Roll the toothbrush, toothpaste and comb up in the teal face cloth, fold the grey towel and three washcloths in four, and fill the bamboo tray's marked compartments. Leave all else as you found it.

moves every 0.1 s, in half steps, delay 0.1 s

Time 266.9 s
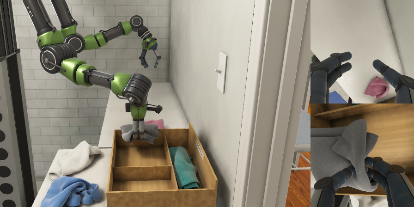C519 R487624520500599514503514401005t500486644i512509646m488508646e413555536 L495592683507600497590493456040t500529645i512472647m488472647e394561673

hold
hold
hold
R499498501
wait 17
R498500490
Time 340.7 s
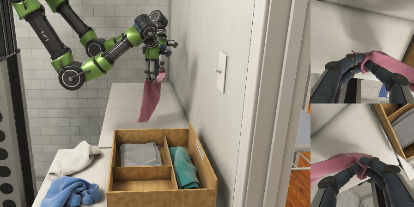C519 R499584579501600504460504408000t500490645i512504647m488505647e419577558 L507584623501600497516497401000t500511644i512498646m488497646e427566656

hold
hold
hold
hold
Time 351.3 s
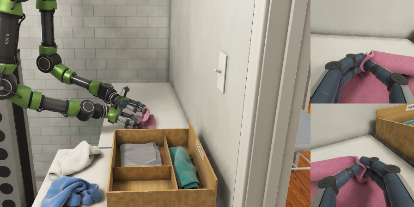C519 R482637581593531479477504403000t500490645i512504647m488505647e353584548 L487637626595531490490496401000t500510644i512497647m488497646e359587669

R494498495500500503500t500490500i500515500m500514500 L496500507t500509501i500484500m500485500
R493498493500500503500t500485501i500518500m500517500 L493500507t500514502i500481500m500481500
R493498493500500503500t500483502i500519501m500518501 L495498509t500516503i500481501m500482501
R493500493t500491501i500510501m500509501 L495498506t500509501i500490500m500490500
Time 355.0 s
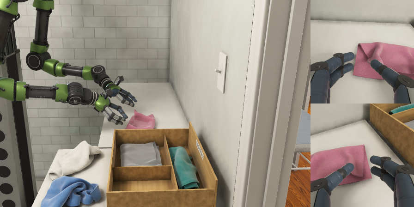C519 R466630579581555483477503403030t500475645i512523646m488523646e338578542 L472630632582556490491497400031t500524645i512477647m488476646e345584671

R506482503505500521500 L496510531
R507478504506500527500 L493510537500500506500
R510476507507498531500 L492508541500500508500
R512474508507498534500 L488502546502500510500
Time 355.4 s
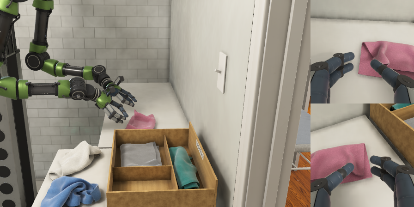C519 R467628580574566485477503403030t500475645i512523646m488523646e341580545 L472632637581558490491496400031t500524645i512477647m488476646e344584669

R515474511509498535500 L485500549501500511500
R516474512510500536500 L483498549501500514500
R519474515510500536500 L482492546502500518500
R519474517507500536500 L486484542504500522500
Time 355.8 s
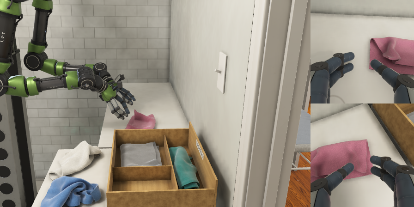C519 R469625582561579489477504403030t500475645i512523646m488523646e347582549 L470632644577563490491496401031t500524645i512477647m488476646e343584666

R518476519507498534500 L490476537503500527500
R518478519507498531500 L493470534503502530500
R516482518507500528500 L494466530504502531500
R513484515505500524500 L495468523504500528500
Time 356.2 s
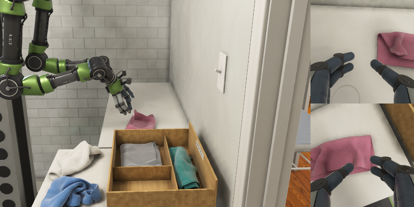C519 R472621585544590493477504403030t500475645i512523646m488523646e360586553 L467629651568573491491496401031t500524645i512477647m488476646e346584664

R508490510 L497476516502500521500
hold
R499496501500500503500
hold
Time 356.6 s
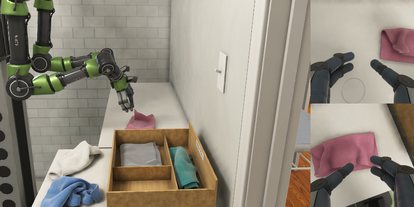C519 R473619587534594495477503403030t500475645i512523646m488523646e368587555 L467625654557582491491496401031t500524645i512477647m488476646e351586664

hold
R500500500 L499500499
hold
hold
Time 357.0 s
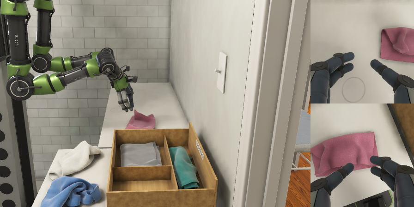C519 R473619587534594495477503403030t500475645i512523646m488523646e369587555 L467625654557582491490496401031t500524645i512477647m488476646e352586664

L499500499
hold
L499500499
L499500499
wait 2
R501504496502500504500m500501500 L504494487503498506500t500505500i500495500m500496500
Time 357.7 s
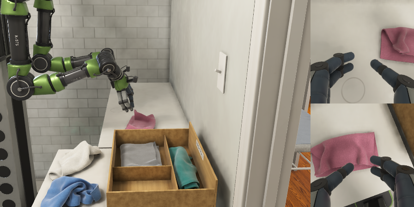C519 R474619587534594495477503403030t500475645i512523646m488523646e369587555 L467625654557582491491496401031t500524645i512477647m488476646e352586664

R507510493502500507500 L511492473506496511500t500513500i500487500m500487500
R514516488503500511500 L519488458509494517500t500521500i500479500m500479500
R515520487502500513500 L523490451511492521500t500520500i500480500m500480500
R516524485502500515500 L524492446513492525500
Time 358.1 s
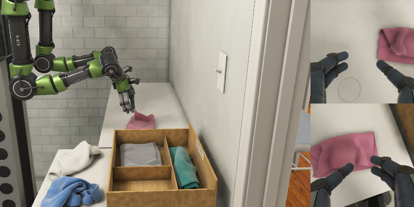C519 R475621586529596496477503403031t500475645i512523646m488524646e371587556 L469624649551586496493499400061t500540646i512462647m488462646e355586666

R518524486504500517500 L526492442513490528500
R516528485504500517500 L527492441514490529500
R518530486504500517500 L525494439514490532500
R515534489502500515500 L527498438514490535500
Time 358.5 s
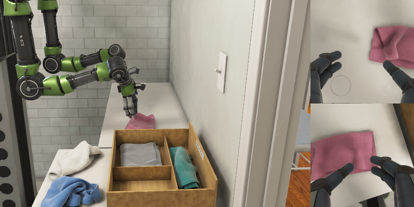C519 R478626584520598498477503403031t500475645i512523646m488524646e378587557 L474624640536593506498507400079t500549645i512453647m488453646e368587667

R514534491502500515500 L528504436515490538500
R511536491502500515500 L528514436515488540500
R511536491502500515500 L527524441516488539500
R511536494502500513500 L520532454511490532500
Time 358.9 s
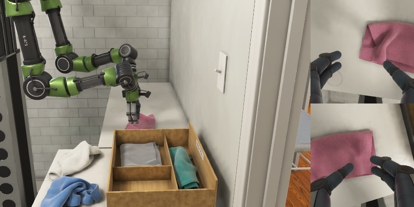C519 R480632582510599499476502403031t500475645i512523646m488524646e384587557 L478625629514598516502516401079t500549645i512453647m488453646e386585662

R510534495501500511500 L511538467508494524500
R506532497500500508500 L505544483
R504530498500500508500 L501546493
R503526500502500507500 L499548499
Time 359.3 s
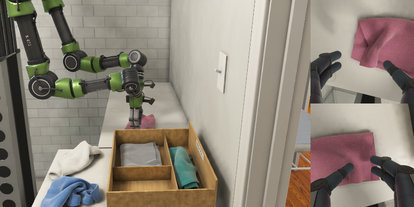C519 R482639581503600500476501403031t500475645i512523646m488524646e389586558 L480632624499598521503521402079t500549645i512453647m488453646e398582657

R503522500500500506500 L497544500
L497530500
R500508500 L499514501
hold
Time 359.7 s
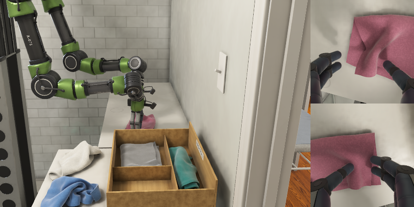C519 R483642581500600500476500403031t500475645i512523646m488524646e392586558 L480639624499598521503521402079t500549645i512453647m488453646e398582657

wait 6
R497498500
hold
L499498501
hold
hold
hold
R499502501
R499504501
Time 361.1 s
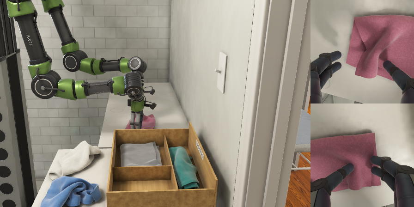C519 R483642581500600500476500403031t500475645i512523646m488524646e392586558 L480639624500598521503521402079t500549645i512453647m488453646e398582657

R499506501
R497508500
R497508500
R497508500
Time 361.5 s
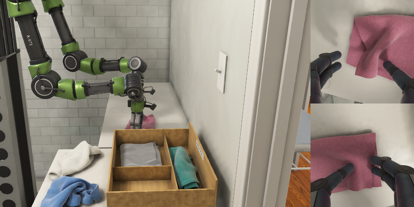C519 R483644581500600500476500403031t500476645i512523646m488524646e392586558 L480639624500598521503521402079t500549645i512453647m488453646e398582657

R497506500
R499506501i500501500
R499508501
R497498500
